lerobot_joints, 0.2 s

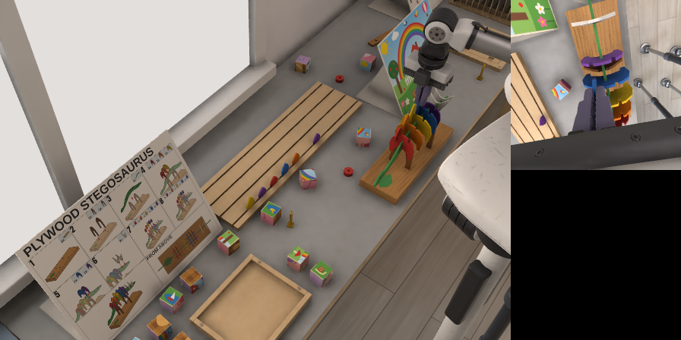R joints 95 105 -73 119 112 -97 102, 575 -210 190, 0 1 -100, -96 -26 0, 3. Torso joints 530. Base. Camera -103 800 1232, 53 -38 -75, -59 -81 -1
{"j1.pos": 94.9, "j2.pos": 105.4, "j3.pos": -72.7, "j4.pos": 118.7, "j5.pos": 112.2, "j6.pos": -96.9, "j7.pos": 102.3, "grip.pos": 3, "t1.pos": 529.8, "forward.pos": 0.0, "left.pos": 0.0, "turn_left.pos": 0.0}

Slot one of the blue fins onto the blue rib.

{"j1.pos": 94.9, "j2.pos": 105.4, "j3.pos": -72.8, "j4.pos": 118.7, "j5.pos": 112.2, "j6.pos": -96.9, "j7.pos": 102.3, "grip.pos": 16, "t1.pos": 529.8, "forward.pos": 0.1, "left.pos": 0.0, "turn_left.pos": 0.0}
